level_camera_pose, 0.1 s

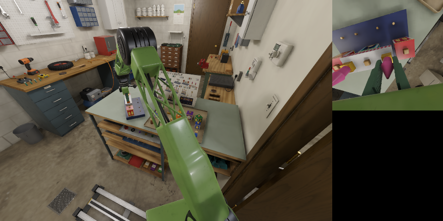R -324 552 851, 1 100 0, 34 0 -94, 26. Base. Head -14 38. Camera 691, 0 61 79, 100 0 0
R419638463501600500534500406026 B500500500 E500500

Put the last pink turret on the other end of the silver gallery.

R419638463501600500534499406040
